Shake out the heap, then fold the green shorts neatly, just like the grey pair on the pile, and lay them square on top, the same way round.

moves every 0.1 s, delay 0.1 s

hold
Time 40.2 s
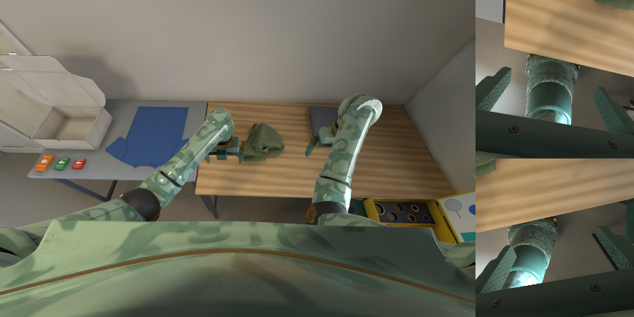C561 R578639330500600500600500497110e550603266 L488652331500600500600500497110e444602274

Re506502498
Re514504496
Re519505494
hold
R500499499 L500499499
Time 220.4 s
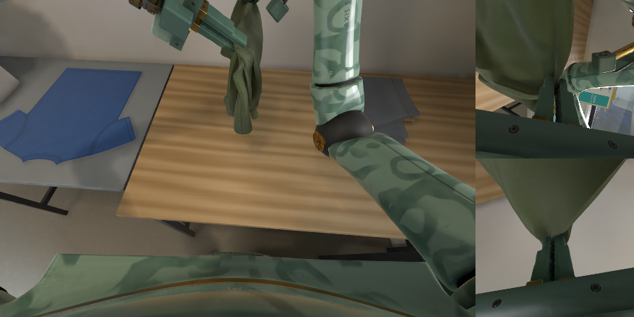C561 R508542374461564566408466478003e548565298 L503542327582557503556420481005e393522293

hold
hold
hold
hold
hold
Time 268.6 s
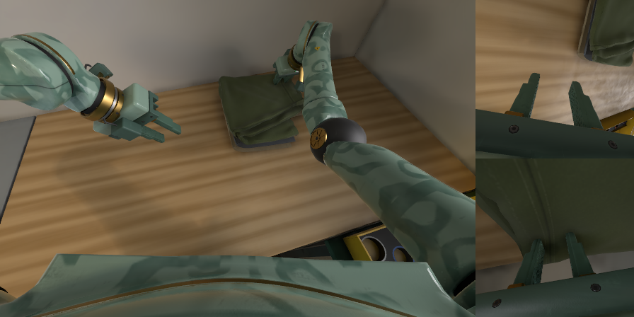C561 R541609392485588544404498471030e547569296 L462584312543588520588454512040e374517271

R500492499
R500489499
R500488498500500500504
R501486498
R502483497500501500510
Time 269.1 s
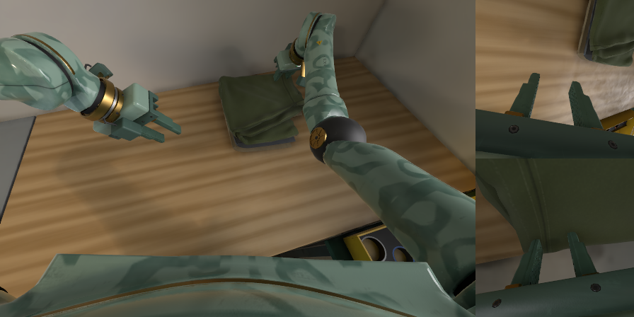C561 R541604392485588544404498471034e546568296 L462584312543588520588454512040e374517271

R507478494499502500500
R511474491499502500510
R516472489499502500500
R519472487499502500508
R521476485499503500500
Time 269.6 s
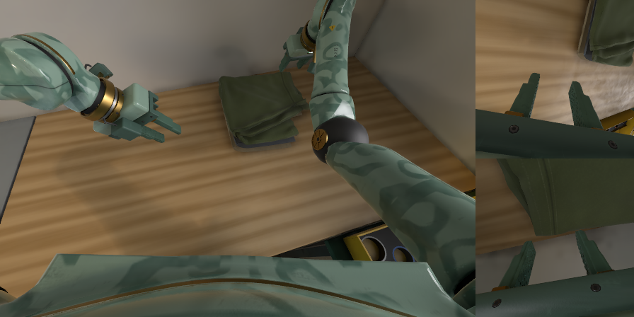C561 R546592388486589544403498474063e548569296 L462584312543588520588454512040e374517271

R521480485499503500506
R522482485498502500500
R522484485498502501505
R524485484498502501500
R525487484498502501505e526503499
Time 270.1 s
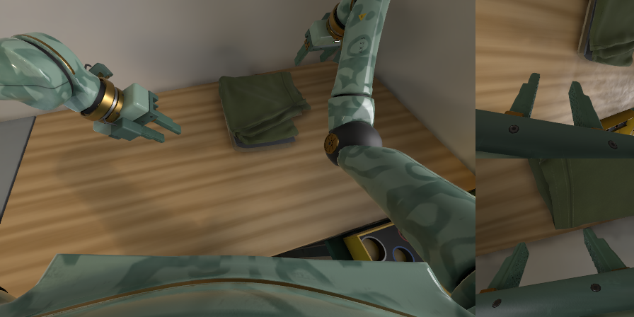C561 R557582380488589543402497479074e555571296 L462584312543588520588454512040e374517271

R525488484498502500500
R526489483498502501505
R524491484498502501500
R524493485498502501504
R523495485498502500500
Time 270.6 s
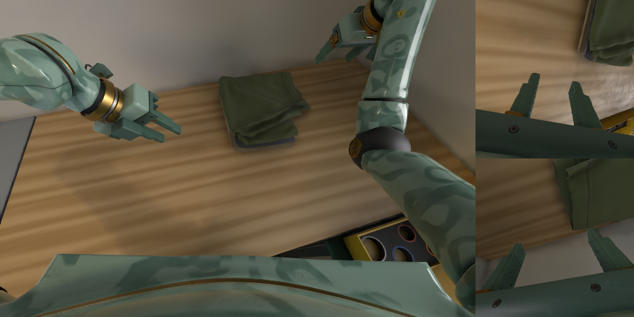C561 R570576372488591541402495483088e568573294 L462584312543588520588454512040e374517271

R522496486
R520497488499501501500
R517498489499501501500
R510499493
R503499497500501500503
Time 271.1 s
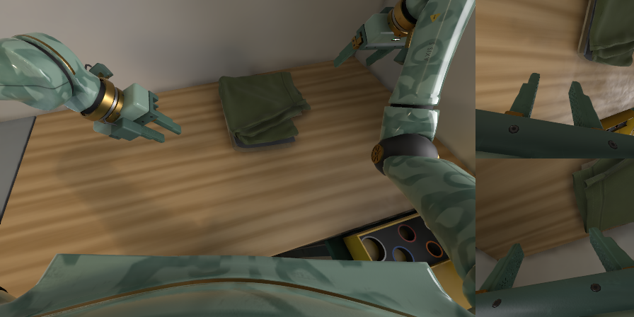C561 R581575365489591539401494485088e581574291 L462584312543588520588454512040e374517271

hold
R499500500500500500500
R500500500
hold
hold
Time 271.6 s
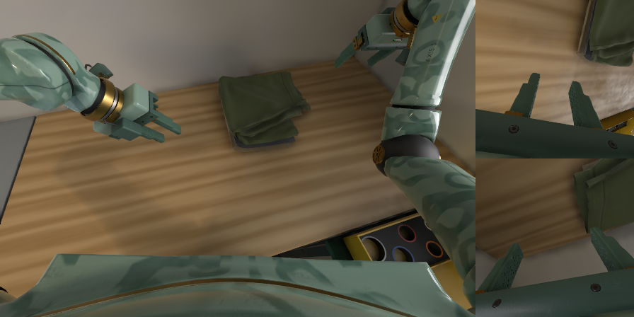C561 R580575365489591539401494485091e580574291 L462584312543588520588454512040e374517271

hold
hold
hold
hold
hold
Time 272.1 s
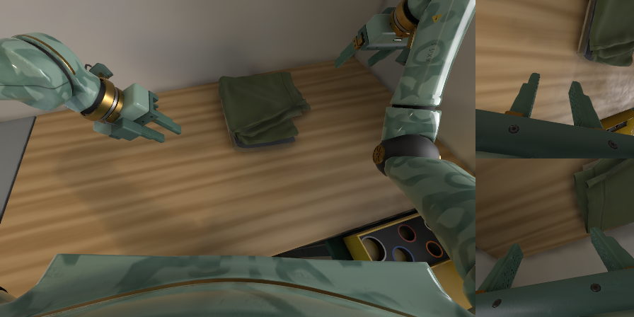C561 R580575365489591540401494485091e581574291 L462584312543588520588454512040e374517271

done
